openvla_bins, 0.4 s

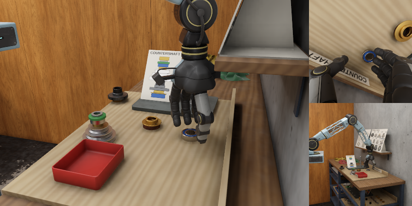R 102 57 690, 5 92 39, -23 -36 90, 72, tips 0 -48 176, 30 47 178, 0 47 178, -30 47 178. Camera 373, -2 -93 -37

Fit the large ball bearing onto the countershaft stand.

125 119 145 126 92 120 121 128 128 128 128 128 128 128 128 128 128 128 128
